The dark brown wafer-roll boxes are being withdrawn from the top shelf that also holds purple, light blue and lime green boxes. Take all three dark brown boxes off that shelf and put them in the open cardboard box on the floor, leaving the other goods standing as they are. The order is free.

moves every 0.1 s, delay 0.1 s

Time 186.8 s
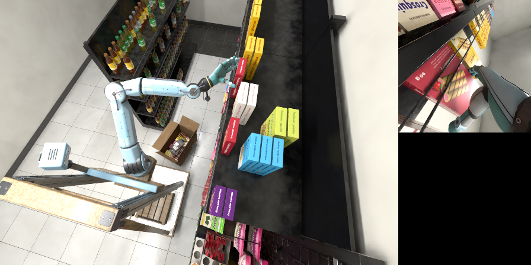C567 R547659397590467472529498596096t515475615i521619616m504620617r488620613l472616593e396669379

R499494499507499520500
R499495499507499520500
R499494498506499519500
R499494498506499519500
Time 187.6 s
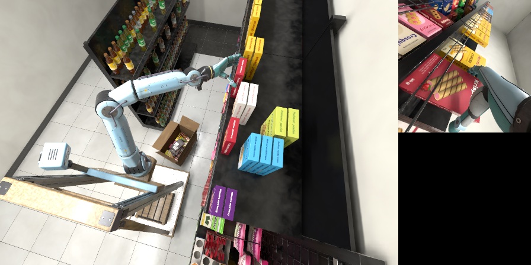C567 R548658397594516471530498595096t515475615i521619616m504620617r488620613l472616593e404649346

R499495498505499514500
R499496499504499511500
R499497499503500508500
hold
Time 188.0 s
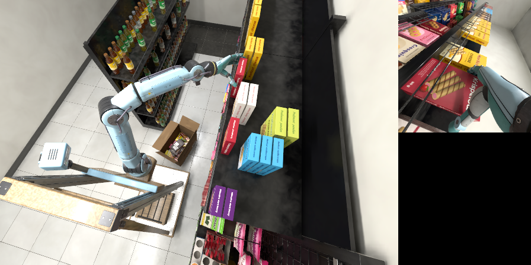C567 R548657397590534473530498596096t515475615i521619616m504620617r488620613l472616593e411647338

hold
hold
hold
R497502500499499500500t500501502i500498502m500498502r500498502l500498502
R496505501t500503501i500499500m500499500r500495504l500496504
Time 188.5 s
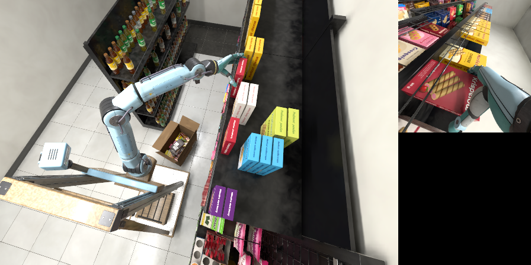C567 R547657397589538473530498595096t515475615i521619616m504620617r488620613l472616593e412647337

Rt500501501i500500501m500499501r500499501l500500501
R498502500t500503501i500497502m500496502r500497501l500498502
Rt500503502i500496503m500496503r500495503l501495504
Rt500504502i500493504m500495503
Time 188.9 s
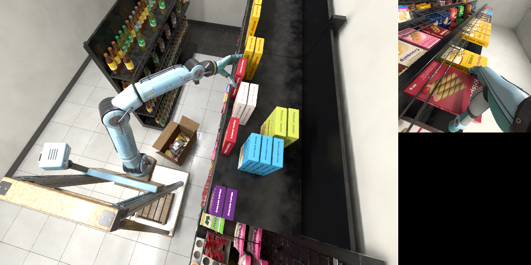C567 R547659397589537474529498596096t515477617i521618617m504618619r488617616l470614595e412647337

Ri500495503m500496503r500496503l502495504
Rt500502501i500495503m500495503r500495503l502495503
Rt500502501i500495503m500495503r500494502l502493505
Rt500502501i500495503m500495503r500494502l502496502
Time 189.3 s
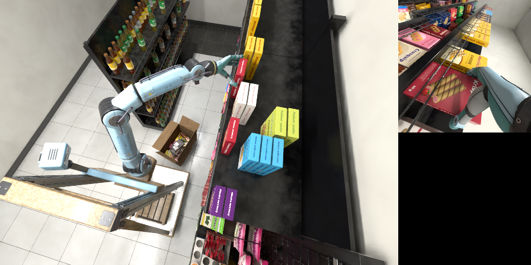C567 R547659397589537474529498596096t515481619i521611622m504612623r488610620l470610599e412647337

Rt500503503i500494503m500495502r500495501l502501499
Rt500501501i500498501m500495501r500495500
Rt501499499m500495500r499496500
Rm500495500r499499500
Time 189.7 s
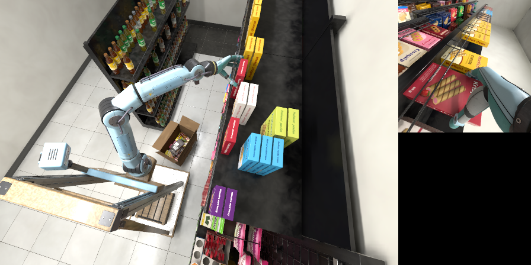C567 R547659397589538474529499596096t514482621i521606624m504605625r488603622l472608599e412647337

Rm500495500r500501500
Rm500495500
Rt500503501i500498501m499500500r500499500
Rt500509503i500495501m500499500l500499501
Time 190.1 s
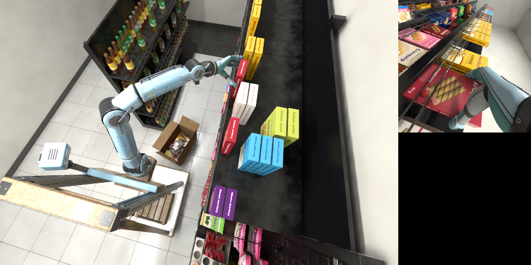C567 R547659397589538474529499596096t515481619i521606624m504600625r488603622l472609599e412647337

Rt500515504i500492502m500497500r500498500
Ri500493502m500494500r500498500
Rm500492501r500496501l500497502
Ri500491503m500491501r500495501
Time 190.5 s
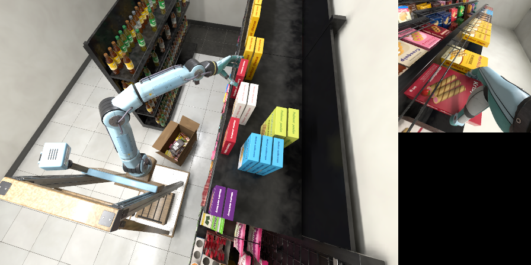C567 R547659397589538474529499596096t515487621i521605624m504602625r487603621l472608600e412647337

Rt499509502
hold
hold
R500498499
R501496498l500501500
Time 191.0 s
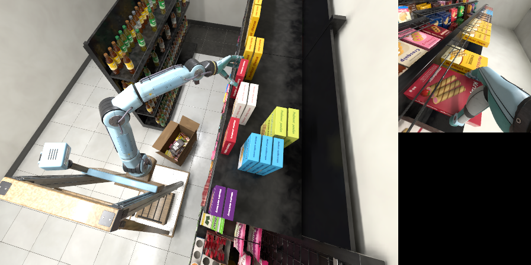C567 R547659397589538474529499596096t515485621i521604625m504601625r487601622l472606601e412647337

R506495497500499499500
R510496496t497510502m500493500l500499501
R517497494500498499500
R521498494500497499500
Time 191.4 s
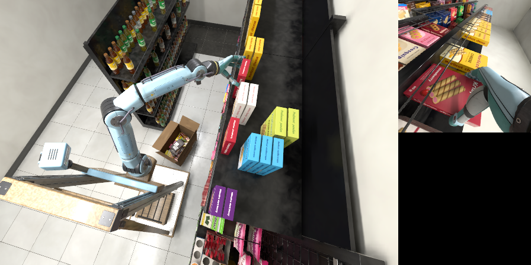C567 R549658397589537474528499596096t516485621i521604625m504601625r487601622l472606601e414647337

R524498493500497499500
R524499493500497499500
R520500494
R516501494500498499500
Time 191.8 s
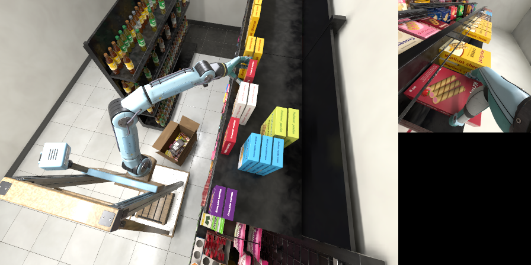C567 R558658395590536477525499597096t516485621i521604625m504601625r487601622l472606601e421648337

R510501496t495510502m501493501r501497501
R505502497
R501502499
hold
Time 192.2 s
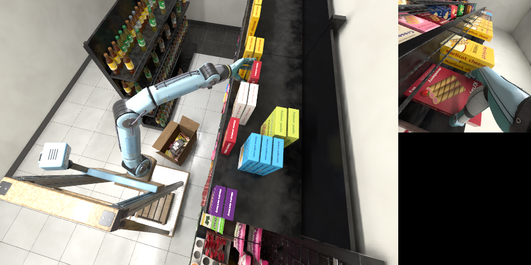C567 R562659394591536479524499597096t515485621i521604625m505601626r488601622l472606601e425649336

hold
R498500500t498507502i499494502m500495500r500498500
Rt500502501i500498501m500498500r500499500l501500500
Rt501500500i500501500m500501500r500501500l500501500
hold
Rt500500499i500501500m500501500r500501500
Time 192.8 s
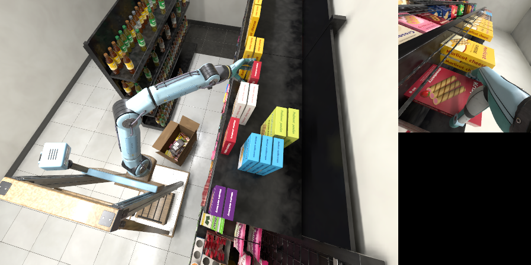C567 R562659394591536479524498597096t514483621i521605624m504602626r487602622l472607601e425649336

Rt500500499m500501500r500501500
R499499499t500497498i500503498m500503500r500503500l500505496
Rt501493497i500509495m500509497r500509497l500507495
Rt502491496i500511494m500513494r500510495
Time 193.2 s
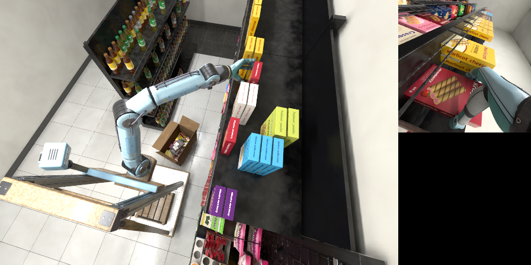C567 R562659394591536479523499597096t514481619i521606623m504604626r487605622l473607600e425649336

Rt499495497m500511494r500509495
Rt498499499r500507496l499503497
Rt500502500i500501499
R497499500t501502501m500501499
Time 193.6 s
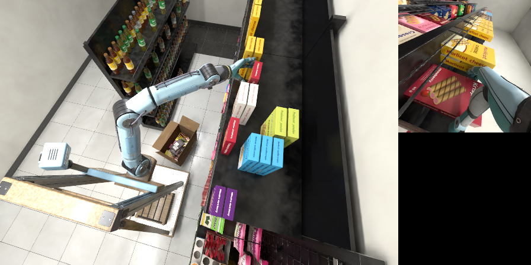C567 R562659394591536479523499597096t514475616i521616618m504617620r487616616l472612596e425649336

R489499501r500501499
R478499503
R466498506500499500500
R457498508
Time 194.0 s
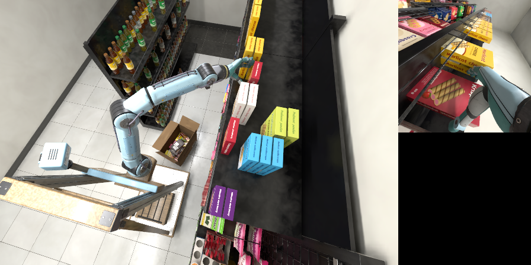C567 R558659395591536479523498597096t515477617i521616618m504617619r487617615l472612597e422648335

R453499509500497502500
R453499509501494504500
R464499502503490507500
R474498493505486510500
